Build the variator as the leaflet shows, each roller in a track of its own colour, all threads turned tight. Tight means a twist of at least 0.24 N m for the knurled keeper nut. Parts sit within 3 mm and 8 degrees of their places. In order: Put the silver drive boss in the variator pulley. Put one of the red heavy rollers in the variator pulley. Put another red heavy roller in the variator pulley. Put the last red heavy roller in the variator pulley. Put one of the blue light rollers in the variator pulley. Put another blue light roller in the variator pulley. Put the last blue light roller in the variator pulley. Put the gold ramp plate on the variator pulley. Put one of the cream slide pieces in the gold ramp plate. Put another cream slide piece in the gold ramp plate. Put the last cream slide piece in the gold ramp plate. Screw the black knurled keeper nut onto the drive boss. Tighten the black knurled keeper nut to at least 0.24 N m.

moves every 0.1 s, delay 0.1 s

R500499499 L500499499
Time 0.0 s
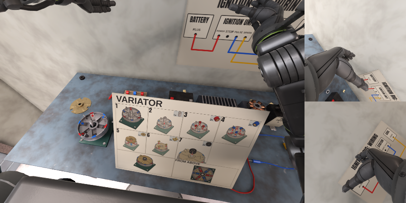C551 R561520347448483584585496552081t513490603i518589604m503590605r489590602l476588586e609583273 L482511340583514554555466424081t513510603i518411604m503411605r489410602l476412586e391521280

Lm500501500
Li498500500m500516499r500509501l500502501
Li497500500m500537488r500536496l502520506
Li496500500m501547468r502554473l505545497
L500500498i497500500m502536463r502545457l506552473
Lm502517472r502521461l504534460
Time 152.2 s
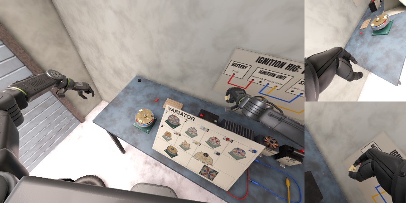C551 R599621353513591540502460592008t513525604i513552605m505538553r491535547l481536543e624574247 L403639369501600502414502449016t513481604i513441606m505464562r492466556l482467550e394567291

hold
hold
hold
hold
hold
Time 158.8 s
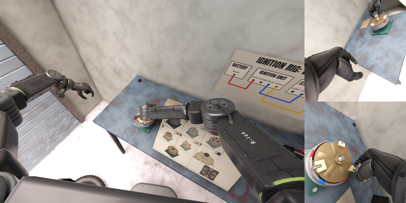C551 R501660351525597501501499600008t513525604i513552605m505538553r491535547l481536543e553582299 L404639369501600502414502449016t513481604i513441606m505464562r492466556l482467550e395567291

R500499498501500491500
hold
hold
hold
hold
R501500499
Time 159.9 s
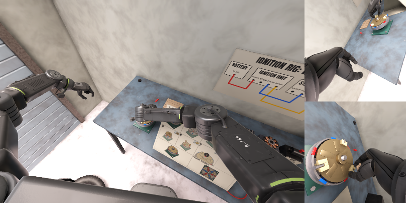C551 R501660351533594502500498600008t513525604i513552605m505538553r491535547l481536543e549586297 L404639369501600502414502449016t513481604i513441606m505464562r492466556l482467550e395567291

hold
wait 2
Rt500506499i501494499
R501499498t500501500i500499500e499504498
Rt500499500i500501500e500505497
Rt500498500i500501500
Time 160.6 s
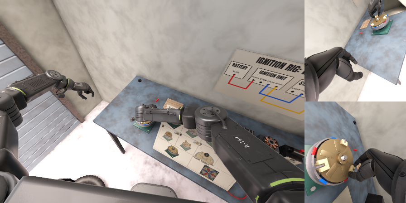C551 R501661351533594501501499600009t513524604i513553606m505538553r491535547l481536543e550587296 L404639369501600502414502449016t513481604i513441606m505464562r492466556l482467550e396567291

R502499499t500498500i500502500
R501496499t500497500i500502500
R502484499t500495500i500504500
R503468499500499501500t500497500i500504500m500500502r500500501l500500501
R508448498501496501500m500499505r500498503l500498502e527466516
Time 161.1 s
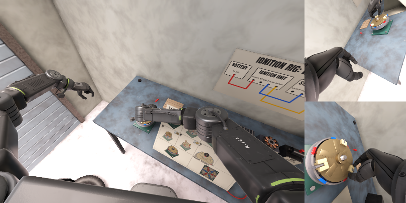C551 R501658351533594501501498600015t513520604i513557606m505538553r491535547l481536543e552586297 L404639369501600502414502449016t513481604i513441606m505464562r492466556l482467550e395567291

R514434496501492502500m500500505r500499505l501498505e536442522
R521424495500489502500m500500505l500499503e539419524
R526420493499487502500m500500502r500500502l500500501e539409518
R529419492499487502500m500500502r500500502l500500501e543412508
R530419491499486502500m500500502e548429496
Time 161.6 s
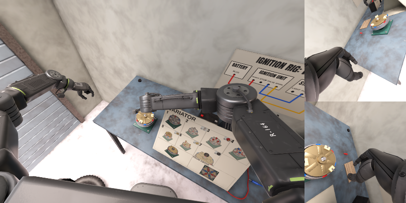C551 R507632350529595507488496599017t513519604i513559606m505537559r491534552l481534547e567558304 L404639369501600502414502449016t513481604i513441606m505464562r492466556l482467550e395567291

R533420490499484502500e558444485
R539423489500481503500m500500502r500500502l500500501e564455476
R550434488501475503500l500500501e576462463
R562448486503469503500e584472449
R572468483504463502500m500499501l501500501e588485435
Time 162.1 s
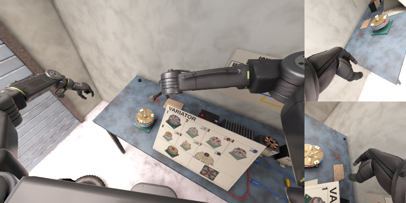C551 R519605348524596513467496594017t513519604i513559606m505537561r491534555l481534548e587542298 L404639369501600502414502449016t513481604i513441606m505464562r492466556l482467550e396567291

R578486481506459502500e583496425
R580502481507458500500
R579511481508459500500
R572512484508465499500l500499501e542508435
R563508487508473500500e529512448
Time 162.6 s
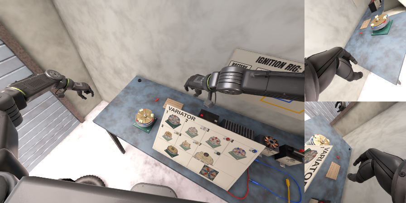C551 R550600341511595530420490559016t513519604i513559606m505536562r491534555l482534549e621539266 L404639369501600502414502449016t513481604i513441606m505464562r492466556l482467550e395567292

R547502492506483500500
R532498494504491500500
R518497496
hold
hold
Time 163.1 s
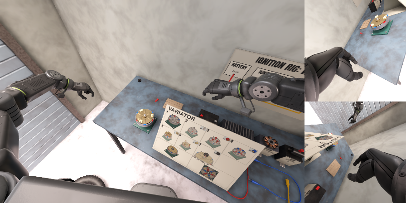C551 R566601339504592538410487542016t513519604i513559606m505536562r491534555l482533550e627543255 L404639369501600502414502449016t513481604i513441606m505464562r492466556l482467550e395567292

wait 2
Li499500500
Lt500502501i500496501m500500503
Lt499511502i500488502m499497517
Lt500521500i503478500m499480535
Lt500525498i506477498m499460538
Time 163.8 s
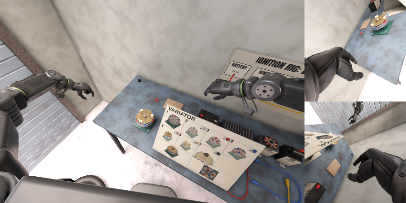C551 R566601339504592538410487542016t513519604i513559606m505536562r491534555l482533550e627543255 L404639369501600502414502449022t513484605i513436607m505464567r492466556l482467550e395567292

Lt500520497i505483497m501450526
Li504491498m501469509
Li502496499m501481501
hold
hold
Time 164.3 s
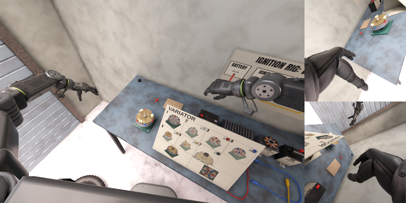C551 R566601339504592538410487542016t513519604i513559606m505536562r491534555l482533550e627543255 L404639369501600502414502449081t512511603i519411604m505413606r492466556l482467550e395567292

B505502493
B514505480
B526508464
B537510450
B544512440
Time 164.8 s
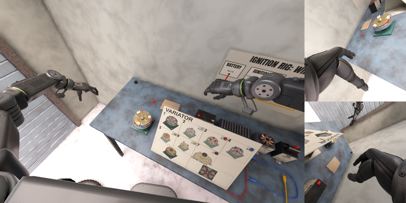C551 R566601340504592539410487542016t513519604i513559606m505536562r491534555l482533550e627543258 L404639370501600503414502449081t512511603i520411604m505410606r492466556l482467550e396568295

B547513436
B547513436
B543512441
B536510451
B525508465
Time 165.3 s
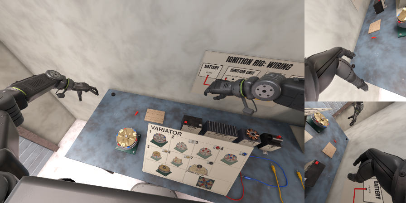C551 R566601338504592538410487542016t513519604i513559606m505536562r491534555l482533550e627542253 L404640368501600502414502449081t512511603i520411604m505410606r492466556l482467550e396567293

B513504481
hold
hold
hold
hold
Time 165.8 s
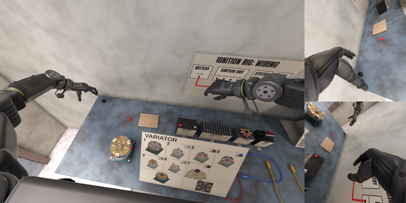C551 R566601339504592538410487542016t513519604i513559606m505536562r491534555l482533550e627543255 L403639369501600502414502449081t512511603i520411604m505410606r492466556l482467550e395567291

hold
hold
hold
hold
hold
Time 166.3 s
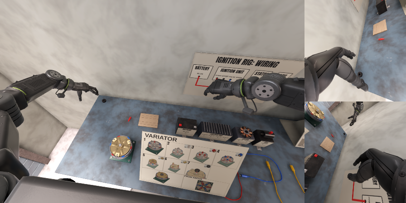C551 R566601339504592538410487542016t513519604i513559606m505536562r491534555l482533550e627542255 L404639369501600502414502449081t512511603i520411604m505410606r492466556l482467550e395567291

hold
hold
hold
R500502499 L500501499
R500506498e500507501 L500505498e501507501
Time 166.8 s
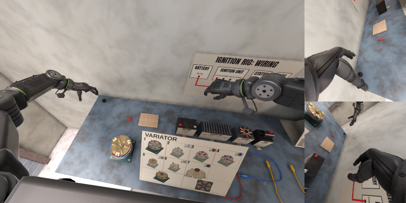C551 R566601339504592538410487542016t513519604i513559606m505536562r491534555l482533550e627543255 L404639369501600502414502449081t512511603i520411604m505410606r492466556l482467550e395567292

R500513498e500514501 L500512498e501515501
R500521498e499523501 L501521498e501524501
R500529499e499529502 L501529499e503530502
R500535499e499532503 L501535499e505535503
R500535499e499531503 L500534499e505534503
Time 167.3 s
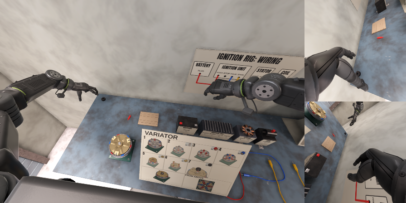C551 R566601339504592538410487542016t513519604i513559606m505536562r491534555l482533550e627544256 L404639369501600502414502449081t512511603i520411604m505410606r492466556l482467550e395569292

R500532499e499529502 L500532499e504532503
R501529498e499529502 L500529498e502530502
R500528498e500529501 L501528498e501530502
R500529498e500530501 L501528498e502531501
R500528498e499528502 L500527499e502529502
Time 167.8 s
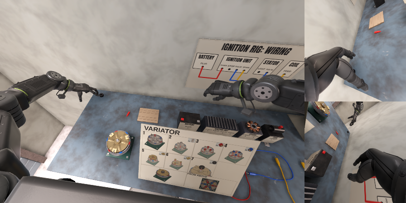C551 R566602339504592538410487542016t513519604i513559606m505536562r491534555l482533550e627543256 L404641369501600502414502449081t512511603i520411604m505410606r492466556l482467550e396568292

R500528499e499528502 L500527499e502529502
R500528499e499529501 L500528499e502529502
R500529499e500530501 L501529498e501531501
R500528499e500530501 L501528498e501530501
R501525499e500528501 L501524499e500528500
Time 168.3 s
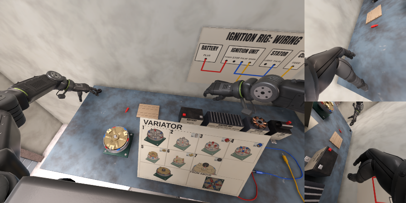C551 R566603339504592538410487542016t513519604i513559606m505536562r491534555l482533550e627544256 L404641369501600502414502449081t512511603i520411604m505410606r492466556l482467550e396569292

R501518499e500523500 L500517499e499522500
L500509499
R500504498
hold
hold
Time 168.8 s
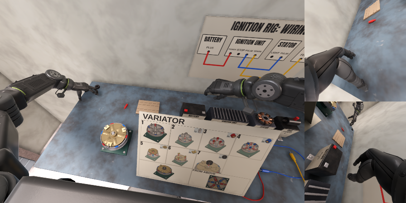C551 R566601339504592538410487542016t513519604i513559606m505536562r491534555l482533550e627542255 L404639369501600502414502449081t512511603i520411604m505410606r492466556l482467550e395567292

hold
L501498499500499500500t500499500i500501500m500501499
L501490502500493500500t500494501i500506501m500506499
L501479506500484500500t500489501i500511501m500512500
L502466511500474500500t500485501i500514501m500513500
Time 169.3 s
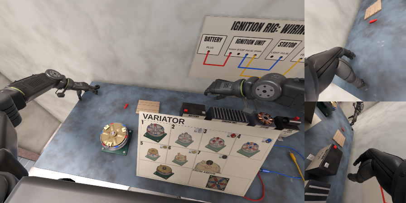C551 R566601339504592538410487542016t513519604i513559606m505536562r491534555l482533550e627542255 L404637370501600502417502444076t512505604i520417605m505416605r492466556l482467550e393566290

L502458515500466499500t500487500i500512500m500513500
L503456518500461499500t500489500i500511500m500511500
L503458519500458499500t500494500i500502500m500504500r500500499e492467496
L504465520500457499500t500496500i500501500m500501500
L504472520500457499500t500498500i501500500m500501500
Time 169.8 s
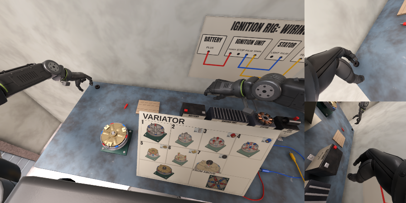C551 R566601339504592538410487542016t513519604i513559606m505536562r491534555l482533550e627543256 L404622377500600501455500411048t512490604i520429606m505429605r492466555l482467550e388554287

L504481520500457499500t500494500i500504500m500503500
L504488520500456499500t500499500i500502500m500502500
L503496520501456499500t500497500e518491521
R500499499 L503503521501456500500t500502500i500501500m500501500
L503510521501456500500
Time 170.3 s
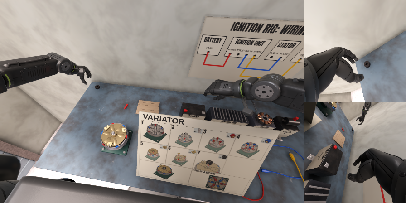C551 R566601339504592538410487542016t513519604i513559606m505536562r491534555l482533550e627543255 L405618385501600500512500401043t512487604i520432606m505432605r492466555l482467550e393547293

L503516521500456501500
L503524520500456501500
L503530519500457501500
L503535517500462501500
L502536513500468501500
